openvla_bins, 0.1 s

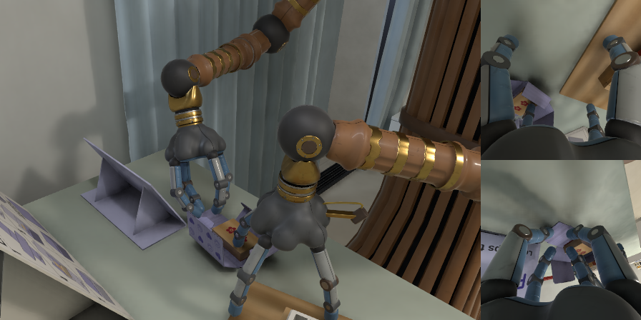R -72 101 890, 20 98 8, 62 -6 -78, 42, tips 0 -33 181, 29 0 179, 0 29 179, -29 0 179. L 72 202 721, -7 85 52, 68 42 -59, 195, tips 0 109 179, 109 0 179, 0 -110 179, -110 0 179. Camera 568, 4 -87 -50

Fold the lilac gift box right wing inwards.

129 127 127 128 128 128 52 128 128 128 128 128 128 128 128 128 128 128 128 128 128 128 128 128 128 241 128 128 128 128 128 128 128 128 128 128 128 128
